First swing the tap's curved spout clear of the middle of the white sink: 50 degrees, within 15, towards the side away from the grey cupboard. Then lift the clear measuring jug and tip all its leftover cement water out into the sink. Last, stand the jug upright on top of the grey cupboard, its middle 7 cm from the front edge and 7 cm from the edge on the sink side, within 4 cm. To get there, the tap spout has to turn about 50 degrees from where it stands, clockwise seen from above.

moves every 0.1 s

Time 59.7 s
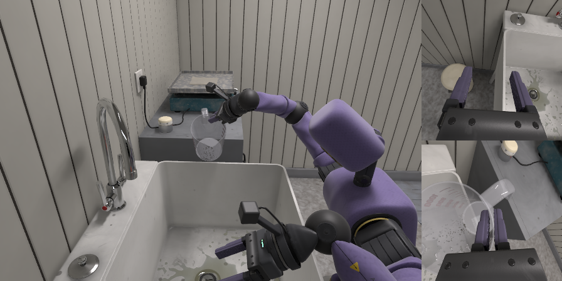C526 R500593477441557557537456582006e574586474 L503603329413550505505500600055e578607292

R519495524486511501500
R519496524486511502500
R518496524486511503500
R518496525486511503500
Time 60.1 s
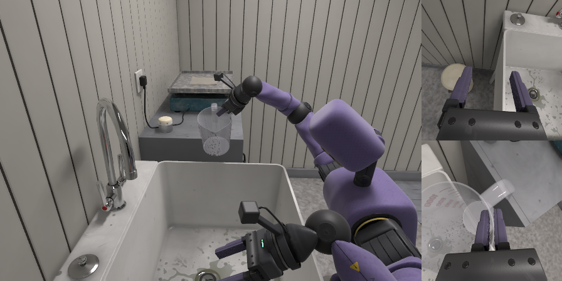C526 R508591488448568552551475582006e578588477 L503603329413550505505500600055e578607292

R519496526486512503500
R519496527487513504500
R518495528488513505500
R518496530489514505500
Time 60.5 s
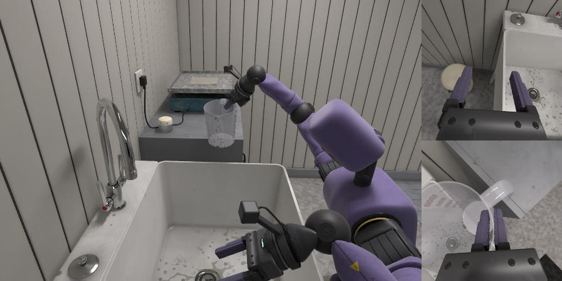C526 R515590500454575547567495574006e581589479 L503603329413550505505500600055e578607292

R519497532490515505500
R519497534493516504500
R518497537495517503500
R517498539498518503500
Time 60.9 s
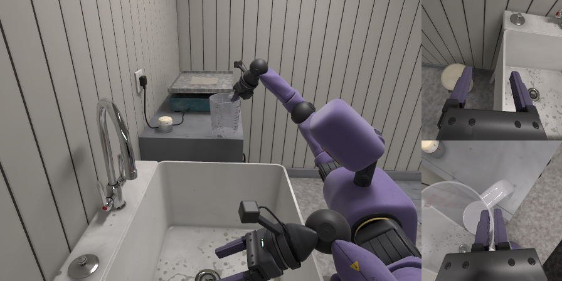C526 R523589517461578548583507555006e582588479 L503603329413550505505500600055e578607292

R515500539500517501500
R513503532501515500500
R510505524501512500500
R508507517501508500500
